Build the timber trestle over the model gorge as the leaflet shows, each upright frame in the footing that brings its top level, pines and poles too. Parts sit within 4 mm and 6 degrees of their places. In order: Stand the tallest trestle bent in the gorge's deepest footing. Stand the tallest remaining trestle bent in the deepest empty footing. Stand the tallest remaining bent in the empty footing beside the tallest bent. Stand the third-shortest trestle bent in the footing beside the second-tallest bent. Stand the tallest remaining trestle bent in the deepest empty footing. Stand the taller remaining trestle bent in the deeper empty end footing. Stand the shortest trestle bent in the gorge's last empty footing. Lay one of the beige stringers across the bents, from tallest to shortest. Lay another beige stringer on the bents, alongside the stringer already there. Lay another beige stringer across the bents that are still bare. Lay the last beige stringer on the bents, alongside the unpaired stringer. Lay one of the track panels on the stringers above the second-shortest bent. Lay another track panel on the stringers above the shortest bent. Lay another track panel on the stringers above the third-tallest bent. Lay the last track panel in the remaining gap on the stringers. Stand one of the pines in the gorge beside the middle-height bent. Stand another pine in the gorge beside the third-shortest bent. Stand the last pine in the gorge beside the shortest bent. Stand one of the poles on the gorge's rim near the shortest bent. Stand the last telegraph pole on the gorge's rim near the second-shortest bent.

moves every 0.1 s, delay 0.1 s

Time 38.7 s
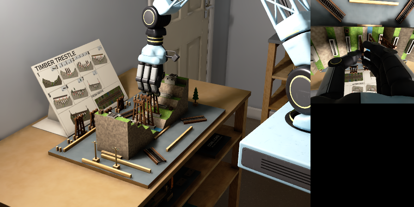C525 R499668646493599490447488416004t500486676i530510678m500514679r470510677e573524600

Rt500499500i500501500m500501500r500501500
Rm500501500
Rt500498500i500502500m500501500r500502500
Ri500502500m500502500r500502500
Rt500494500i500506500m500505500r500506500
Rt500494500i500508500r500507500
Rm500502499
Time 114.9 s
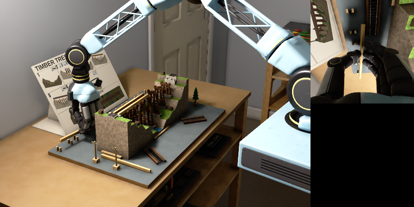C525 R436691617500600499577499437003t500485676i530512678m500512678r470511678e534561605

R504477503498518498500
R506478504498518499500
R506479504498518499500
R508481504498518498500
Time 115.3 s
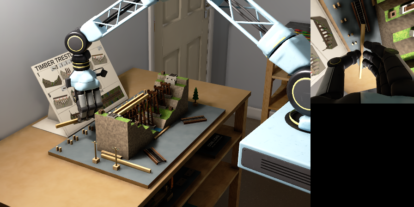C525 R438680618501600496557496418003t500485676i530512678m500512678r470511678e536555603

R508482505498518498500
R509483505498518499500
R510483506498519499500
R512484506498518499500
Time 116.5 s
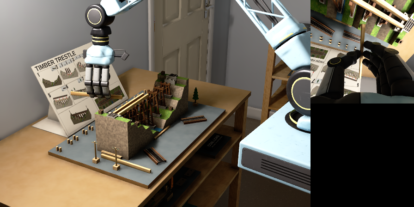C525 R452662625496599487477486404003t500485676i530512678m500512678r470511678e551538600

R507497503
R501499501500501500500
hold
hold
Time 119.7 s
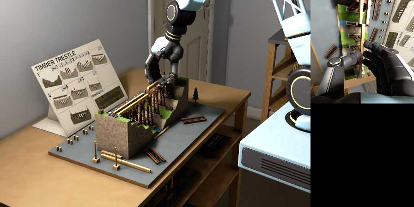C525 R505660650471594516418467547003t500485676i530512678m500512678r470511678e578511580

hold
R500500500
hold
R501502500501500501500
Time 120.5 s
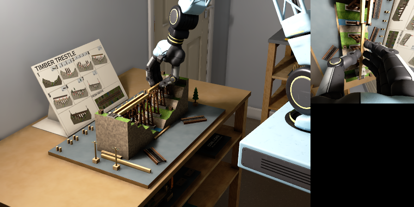C525 R506662650469593518419464546003t500485676i530512678m500512678r470511678e579511581

hold
hold
hold
R500500500
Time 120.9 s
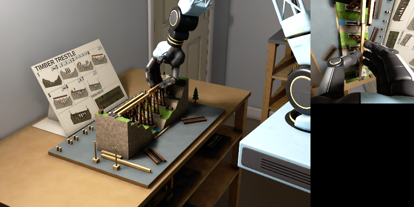C525 R506663650469593518419464546003t500485676i530512678m500512678r470511678e579512582

hold
hold
R500501500
R500502500
R500503500
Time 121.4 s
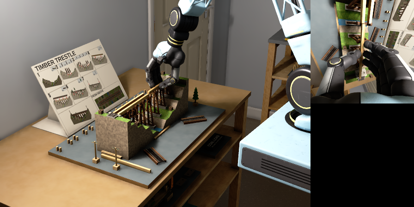C525 R506663650469593518419464546003t500485676i530512678m500512678r470511678e579512582

R500504500
R500504500
R500503500
hold
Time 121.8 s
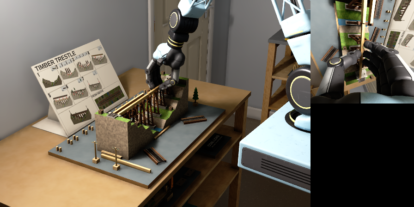C525 R506665650469593518419464546003t500485676i530512678m500512678r470511678e579512583

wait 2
Rt500504499i500498500m500498499r500497499
Rt500500501i500499500m500499500r500499500
Rt500499500i500501500m500501500r500501500
hold
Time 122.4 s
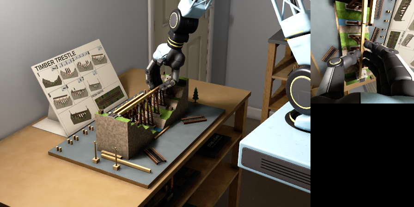C525 R506665650469593518419464546004t500484676i530512678m500512678r470511678e578512584

Rt500499499i500502500m500502500r500502500
Rt500499499m500502500r500502500
Rt500497500i500503500m500503500r500503500
Rt500498500m500503500r500504500
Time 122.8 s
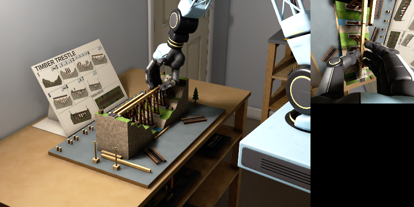C525 R506665650469593518419464546007t500483676i530514678m500513678r470513679e578512584

hold
hold
Ri500501500
hold
R500496500
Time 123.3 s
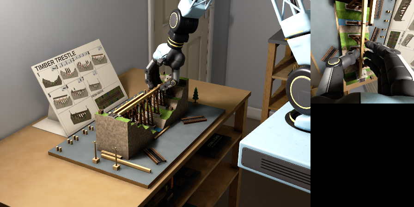C525 R506665650469593518419464546012t500481676i530516678m500516678r470517679e578512584

R501489500
R500482495500497499500
R497478488500492498500
R495480478499488497500
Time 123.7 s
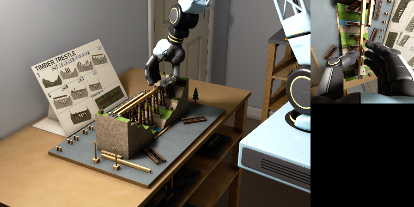C525 R506660649469594517417465543012t500481676i530517678m500516678r470517679e580511581

R493484469498485496500
R491489464498483495500
R490491463498482495500
R491493464498481495500
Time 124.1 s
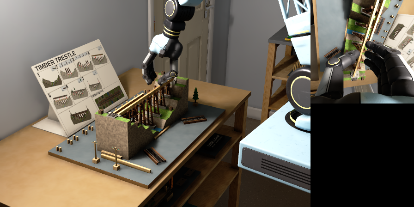C525 R502653635472596509407471523012t500481676i530517678m500516678r470517679e583507574

R492493466499481495500
R492494467499482495500
R492494467499482495500
R492494468500482495500
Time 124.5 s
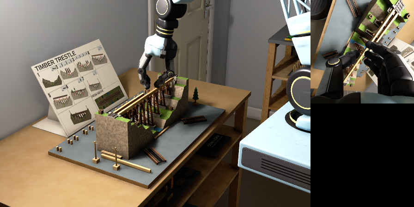C525 R499650620478597501403478497012t500481676i530517678m500516678r470517679e583505569

R492494468500482495500
R491494467501482495500
R491495468501482495500
R492497467501482495500
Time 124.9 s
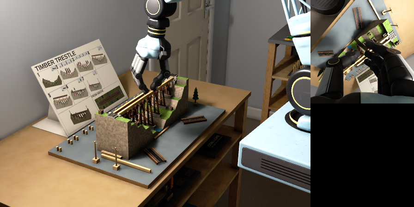C525 R495648605485599497406485470012t500481676i530517678m500516678r470517679e582504565

R492500467501482495500
R492503466502482495500
R491506465502481496500
R492511466503482496500
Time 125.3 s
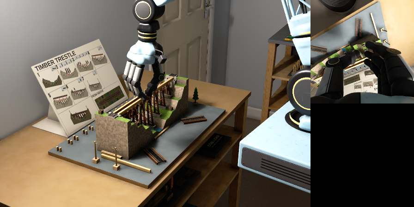C525 R492648591493600497417493445012t500481676i530517678m500516678r470517679e579504562

R492515467503482496500
R492521468503482496500
R493528470503482497500
R494536474503483498500
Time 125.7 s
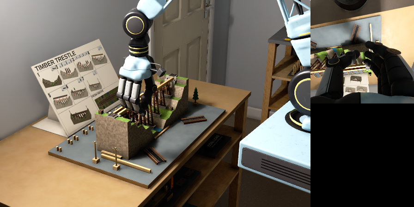C525 R489656576500600501435501424012t500481676i530517678m500516678r470517679e572507561

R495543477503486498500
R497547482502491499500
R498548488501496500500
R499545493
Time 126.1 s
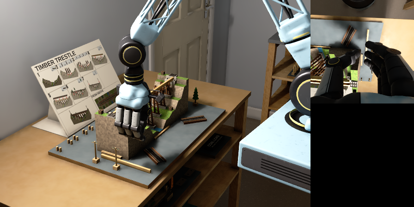C525 R487675568502600505450505414012t500481676i530517678m500516678r470517679e557514562

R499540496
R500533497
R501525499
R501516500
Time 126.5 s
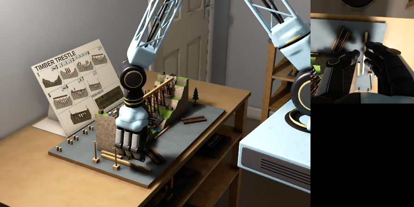C525 R486692566502600505450505414012t500481676i530517678m500516678r470517679e544522563

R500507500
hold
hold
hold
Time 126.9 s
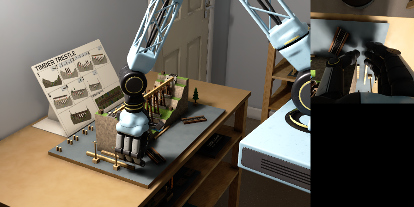C525 R486695566502600505450505414012t500481676i530517678m500516678r470517679e541525563

R500493500
R500486500
R499478500e515488495
R498473501
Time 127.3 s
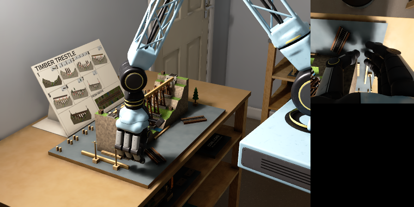C525 R486691566502600505450505414012t500481676i530517678m500516678r470517679e543523563

R496466502
R493461504500501500500
R487458506500507502500
R480459508500512504500
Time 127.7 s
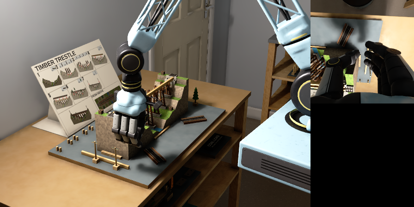C525 R484675567501600505448505415012t500481676i530517678m500516678r470517679e553516561

R474466511500515505500
R469474514500517506500
R467485515500517507500
R466492515501516507500
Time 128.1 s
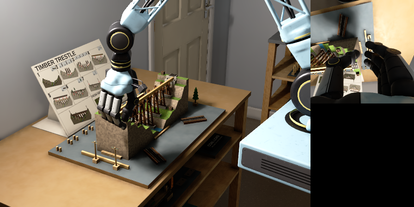C525 R472662572494600506429500429012t500481676i530517678m500516678r470517679e559512559

R466498515502516507500
R466503514502517507500
R467507513503517506500
R468510514503516506500
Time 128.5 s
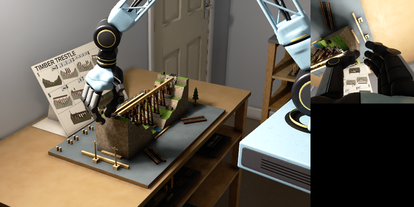C525 R457661578486599510414493449012t500481676i530517678m500516678r470517679e553515558

R468513513504516507500
R470517512505516507500
R472523510505516506500
R475529509505516506500
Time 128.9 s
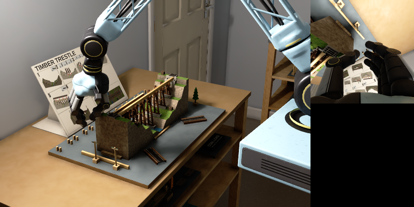C525 R443667584482596519405488471012t500481676i530517678m500516678r470517679e541522553

R479535508506516506500
R484537506506516505500
R489537503505513504500
R494534502505510503500
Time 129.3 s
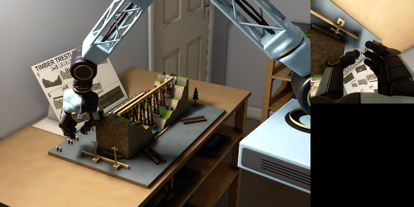C525 R434682587481594530402482493012t500481676i530517678m500516678r470517679e526533543

R498528501504507502500
R500521499502505502500
R501512500
hold
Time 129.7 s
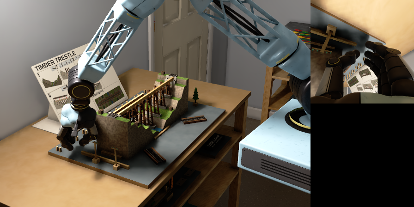C525 R433693588482592535402480503012t500481676i530517678m500516678r470517679e517543534

hold
hold
R491501501
R484501501
